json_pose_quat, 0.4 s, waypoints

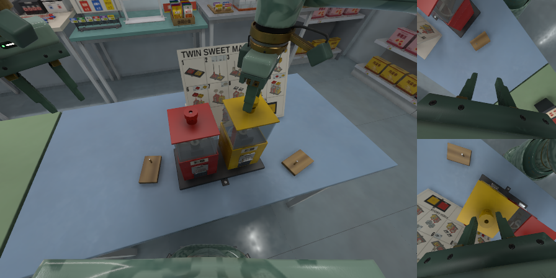R 466 -103 256, 0 0 -100, -87 49 0, 41. L 417 288 298, -1 0 -100, -72 69 1, 41. Base. Head 0 54. Camera 176 0 497, 59 0 -81, 0 -100 0
{"right": {"position": [0.466, -0.103, 0.256], "rotation": [0.000, 0.505, -0.863, 0.001], "gripper": 0.041}, "left": {"position": [0.417, 0.288, 0.298], "rotation": [0.006, 0.392, -0.920, 0.000], "gripper": 0.041}, "base": [0.000, 0.000, 0.000], "head": [0.001, 0.941]}

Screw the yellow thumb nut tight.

{"right": {"position": [0.465, -0.104, 0.255], "rotation": [0.004, 0.791, -0.612, 0.000]}, "left": {"position": [0.417, 0.289, 0.298]}}
